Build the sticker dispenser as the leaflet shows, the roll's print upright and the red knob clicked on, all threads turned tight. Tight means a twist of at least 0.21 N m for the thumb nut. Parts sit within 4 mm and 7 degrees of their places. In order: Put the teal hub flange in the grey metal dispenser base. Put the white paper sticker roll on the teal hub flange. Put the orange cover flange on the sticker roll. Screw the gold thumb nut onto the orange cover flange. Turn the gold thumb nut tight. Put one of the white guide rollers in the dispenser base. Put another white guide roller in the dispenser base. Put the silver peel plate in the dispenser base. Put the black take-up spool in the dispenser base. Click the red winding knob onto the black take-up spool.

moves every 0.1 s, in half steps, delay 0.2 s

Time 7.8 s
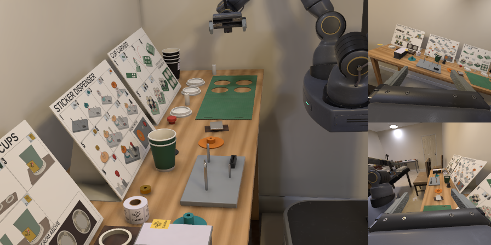C523 R533594682492515401400503508110e597534732 L609594506403521507504484599110e689556572

hold
B501504499
B504516495
B509530491
L497504492 B513543488
B515550486
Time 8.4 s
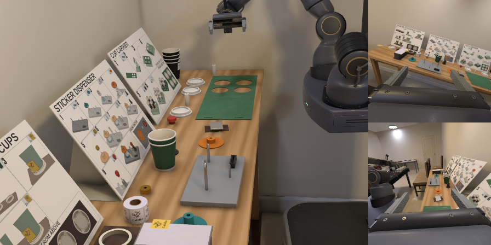C523 R532594678491515402401503510110e595534726 L605593501403521508505484599110e686556565

R500500500 B516554484
B515551484
B513546486
B509534490
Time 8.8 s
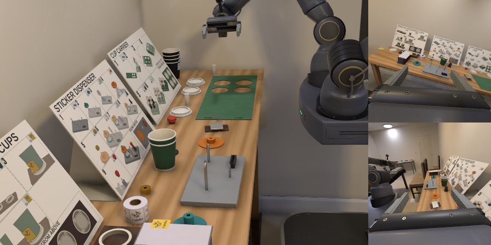C523 R524594660486515402401503514110e590534706 L588594480403521513510484598110e673556541

B506519494
hold
hold
hold
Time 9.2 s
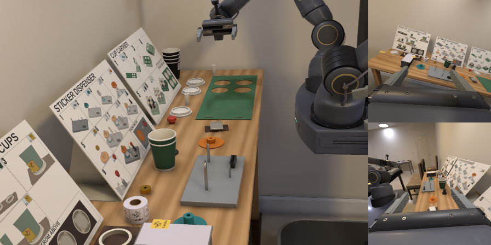C523 R520594653484515402401503516110e587534698 L581594472403521515512484598110e667556531

hold
hold
hold
hold
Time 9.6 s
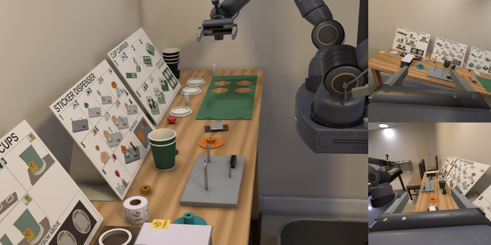C523 R520594653484515402401503516110e587534698 L581594472403521515512484598110e667556531

L482504502500496497496
L460510503500490492489
L436514505501486484500
L418518506501482482486
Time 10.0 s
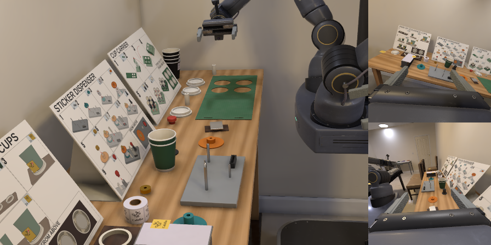C523 R520594653484515402401503516110e587534698 L577595472404524512508484598104e665554531

L408520505500478480500
L407522503501476479492
L405522505501478479500
L407522506501478479491
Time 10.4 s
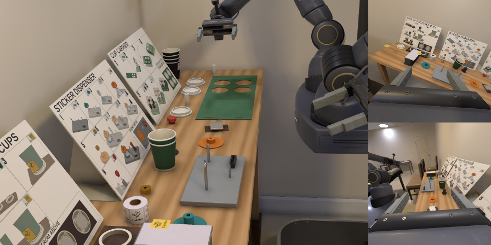C523 R520594653484515402401503517110e587534698 L557599473408538497490483598082e655543530

L407520506501476479500
L410520506500478480492
L407522506500478480500
L407520506501476479492
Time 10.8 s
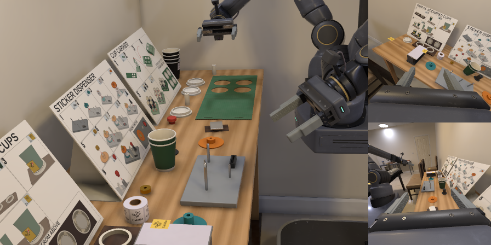C523 R520594653484515402401503517110e587534698 L537605474417553483471485595065e637532527

L410518506501478479500
L412518506500478480490
L429520506500480483500
L445524505501484484500
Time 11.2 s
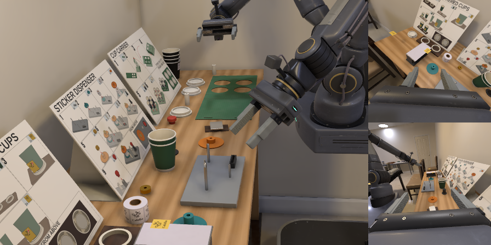C523 R520594653484515402401503517110e587534698 L516609476430566470454491588047e607523530

L456524502501486487493
L451532505500482486500
L443546506500480483500e358516562
L448562505501484487500e369530545
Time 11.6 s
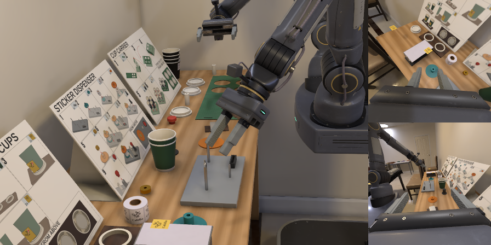C523 R520594653484515402401503517110e587534698 L504616476443573463442497582040e584522536

L456580504
L473586502
L487580499
L496562501
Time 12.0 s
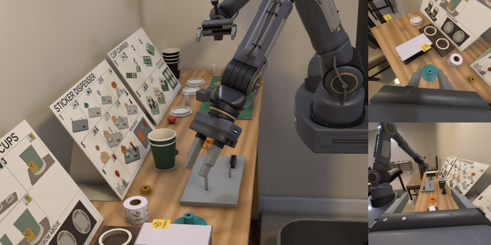C523 R520594653484515402401503516110e588534698 L494635477450577459437500577040e563530537

L500540503
L501520501500500500500
L503506500
hold
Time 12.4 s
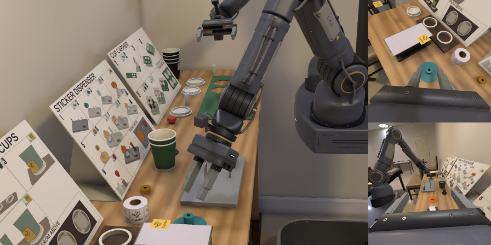C523 R520594653484515402401503516110e588534698 L493643477450577459436500577040e561535528

hold
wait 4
L504496501
hold
hold
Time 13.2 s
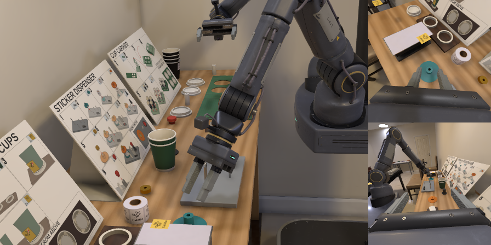C523 R520594653484515402401503516110e587534698 L493643477450577459437500577040e561535528

L499502499
L493516493
L484532487
L483542486
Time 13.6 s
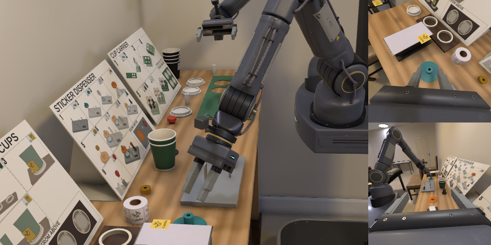C523 R520594653484515402401503516110e587534698 L493645477450577459437500577040e560536527

L486544489
L493538493
L499528499
L500514500
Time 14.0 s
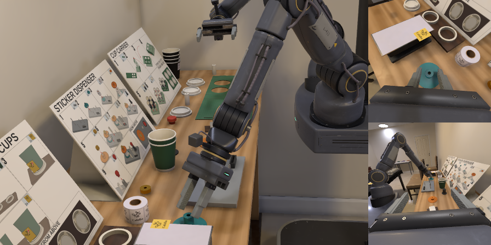C523 R520594653484515402401503516110e587534698 L489654474451577459437500577040e556543520

hold
hold
L503496500500500500460
hold
hold
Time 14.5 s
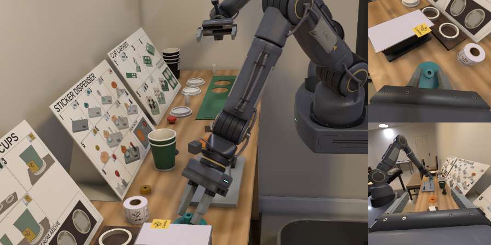C523 R520594653484515402401503516110e588534698 L489656474451577459437500577040e555545518

hold
hold
hold
hold
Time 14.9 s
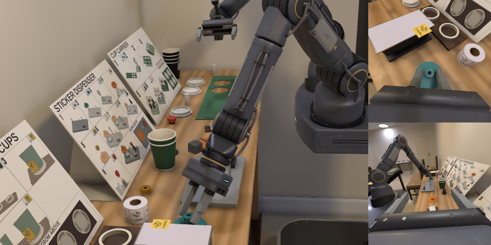C523 R520594653484515402401503516110e587534698 L489656474451577459437500577023e555545519

hold
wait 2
L501476501
L503454503
L507440504
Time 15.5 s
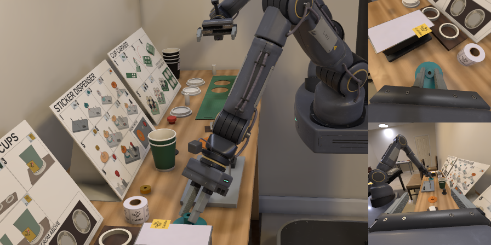C523 R520594653484515402401503516110e587534698 L489654474451577459437500577022e555544520

L511434508
L526432522499506501500
L543432537499514501500
L557434548500518500500
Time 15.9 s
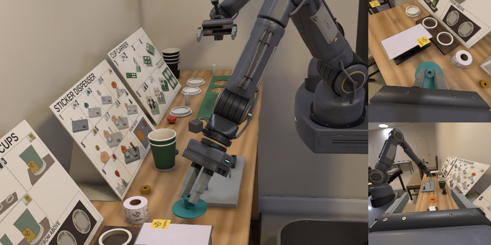C523 R520594653484515402401503516110e587534698 L492641477450576460438500578022e561534529

L564442555501518499500
L563462556500514500500
L560480551500510500500
L550494541500508500500
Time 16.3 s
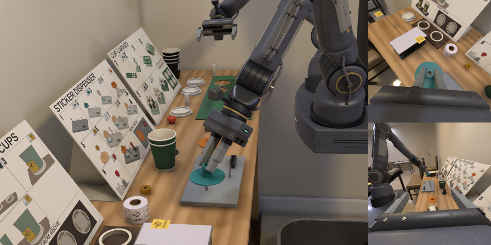C523 R520594653484515402401503516110e587534698 L506628490444576467449500586022e581524534

L537506531
L523510517
L509504506
hold
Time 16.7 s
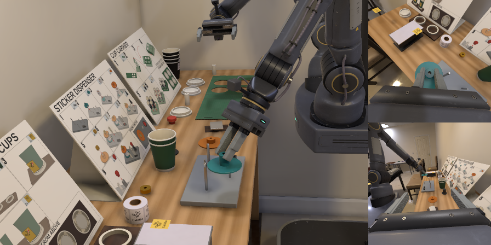C523 R520594653484515402401503516110e587534698 L513629495443576468451500587022e590522533

hold
hold
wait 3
L489500514
L475502528
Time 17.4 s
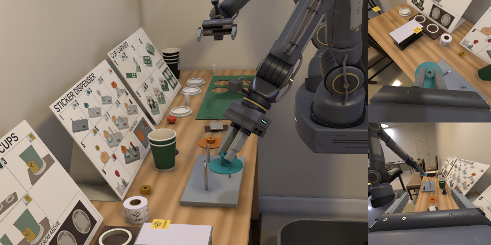C523 R520594653484515402401503516110e587534698 L513629495444576468451500587022e590522533

L463504540
L458504545e448500541
L463504540e454500541
L473504530500500500500e468502527
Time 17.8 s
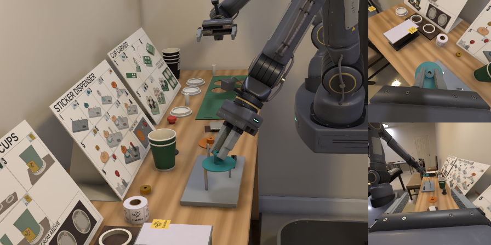C523 R520594653484515402401503516110e587534698 L506630502444576468451500587022e581522539

L487506516e480504509
L496506507e489504497
L500508503e493504490
L501508501e494506489
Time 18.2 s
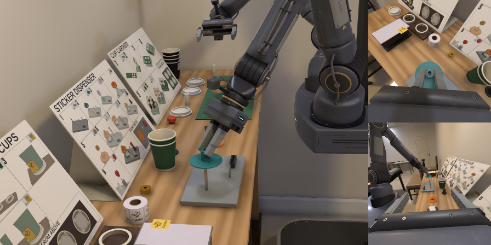C523 R520594653484515402401503516110e587534698 L501632507444576468451500587022e576523542

L501506499
L501500499
hold
hold
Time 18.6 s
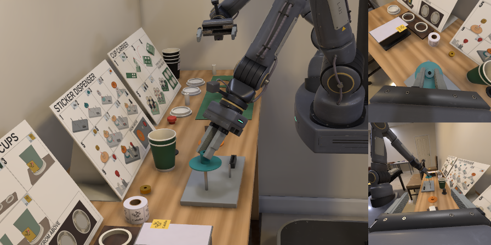C523 R520594653484515402401503516110e587534698 L501633507444576468451500587022e576524540

hold
L503518500
L503540500
L501554499
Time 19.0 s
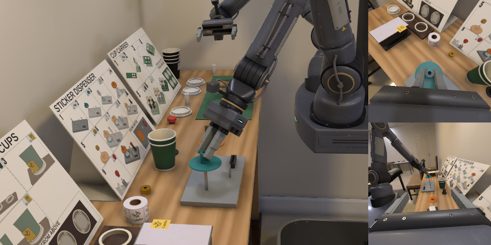C523 R520594654484515402401503516110e587534698 L501635507444576468451500587022e575524539

L503560500
L504554501
L503546500e466530469
L503532500e479524473
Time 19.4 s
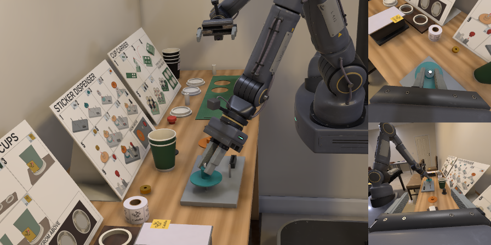C523 R520594653484515402401503516110e587534698 L501647507444576468451500587022e566531532

L503520500500500500516e487516482
L503508500
hold
hold
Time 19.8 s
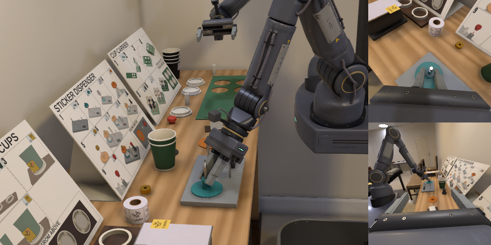C523 R520594653484515402401503516110e588534698 L501652507444576468451500587028e563534527

hold
hold
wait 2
L511482506
L518464510500498500505
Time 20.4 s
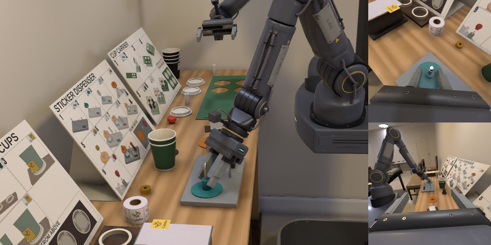C523 R520594653484515402401503516110e587534698 L501652507444576468451500587038e563534527

L507458504500492500500
L483464494500484500513
L452474480500476500500
L433484471501470499518
